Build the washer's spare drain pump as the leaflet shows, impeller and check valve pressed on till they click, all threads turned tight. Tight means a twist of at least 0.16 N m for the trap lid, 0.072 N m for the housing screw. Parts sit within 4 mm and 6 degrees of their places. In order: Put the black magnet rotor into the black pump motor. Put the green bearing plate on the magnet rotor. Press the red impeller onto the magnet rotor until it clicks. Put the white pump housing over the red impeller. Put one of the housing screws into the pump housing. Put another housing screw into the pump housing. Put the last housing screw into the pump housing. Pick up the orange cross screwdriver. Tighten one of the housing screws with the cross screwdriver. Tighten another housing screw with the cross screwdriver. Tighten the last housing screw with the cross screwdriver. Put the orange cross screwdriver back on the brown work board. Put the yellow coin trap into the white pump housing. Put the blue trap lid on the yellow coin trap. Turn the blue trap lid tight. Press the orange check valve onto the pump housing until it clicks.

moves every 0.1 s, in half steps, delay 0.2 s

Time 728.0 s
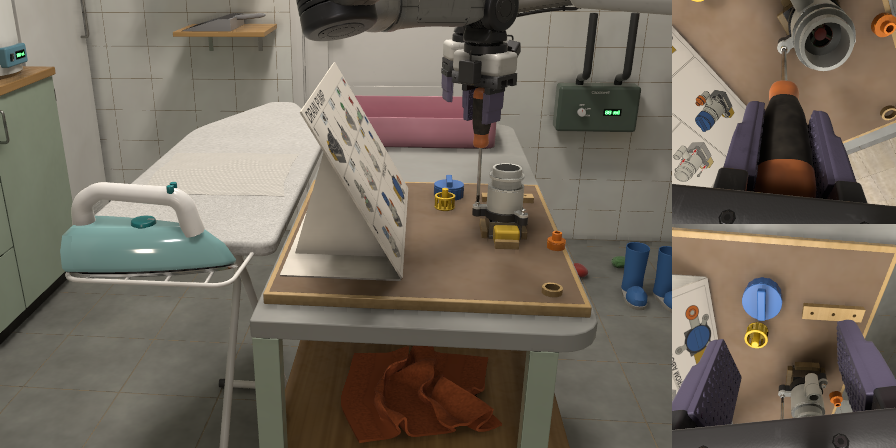C522 R563577610500600500599500515070e641515593 L560573551501600499548499412029e498515498

L500502500502616501500
L502502501500614500500e500466515
L501502503500614500500
L502502501500616500500
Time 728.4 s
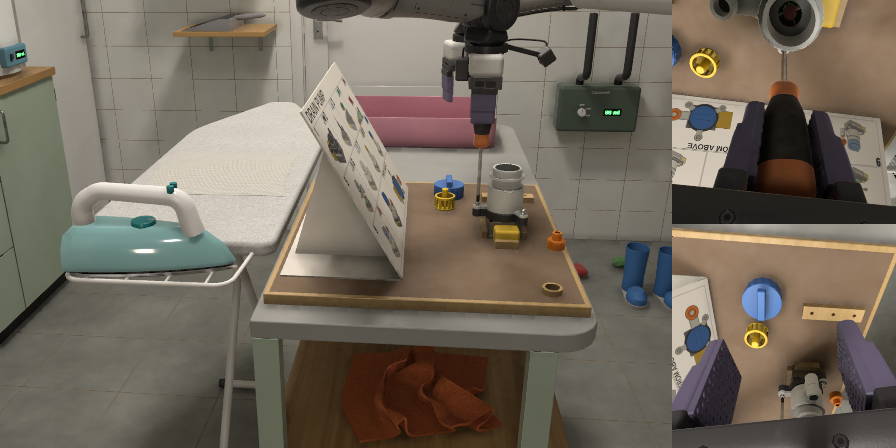C522 R563577610500600500599500515070e641515593 L560573552500600500465500406029e498509501

L500502500500616500500
L500502500500614500500
L500502500500606500500
L501498498502568501500e500480506
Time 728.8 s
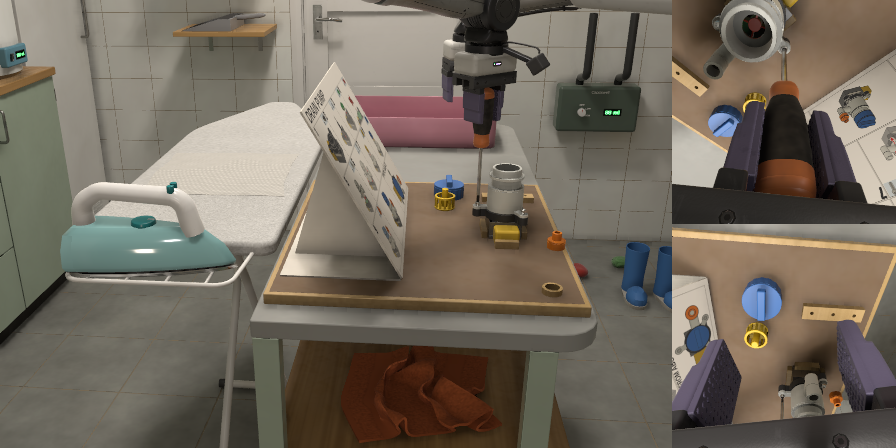C522 R563577610500600500599500515070e641515593 L560573552501600500406500465029e498503503

L501494498500518500500
L500494500499456502500
L500498500499408502500
L500500500500388500500
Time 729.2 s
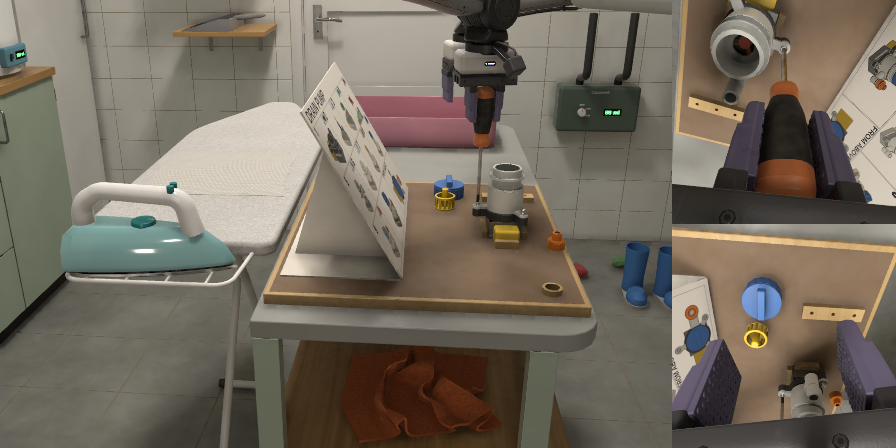C522 R563577610500600500599500515070e641515593 L560572552500600500402500480029e498501504

L498498499500386500500
L500498500500386500500e499522491
L500500500500386500500
L500500500500384500500
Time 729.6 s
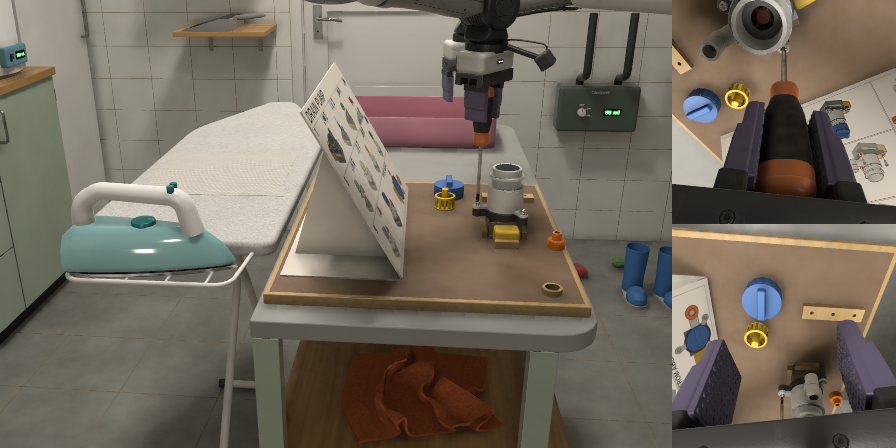C522 R563577610500600500599500515070e641515593 L560572552500600500449500414029e498507502

L500500500499384502500
L501500498499386502500
L501500498500386500500e504526489
L501500498500386500500
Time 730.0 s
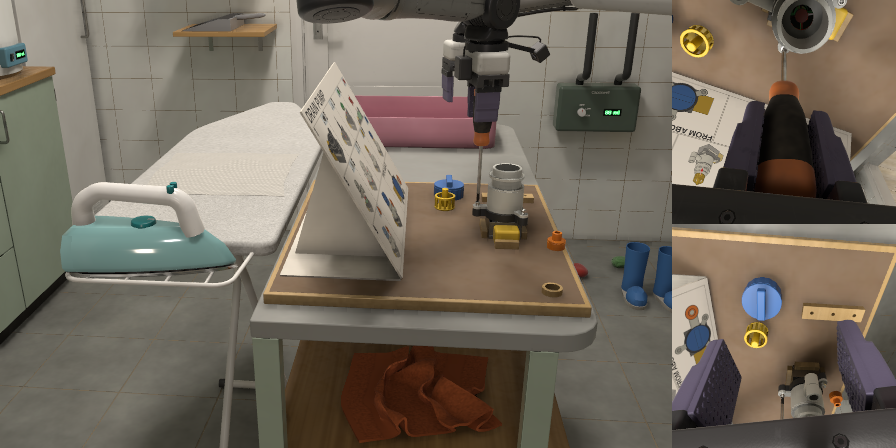C522 R563577610500600500599500515070e641515593 L560572552500600500532500405029e498514499

L500500500500386500500
L502500501500384500500
L502500501499384502500
L502500501499386502500
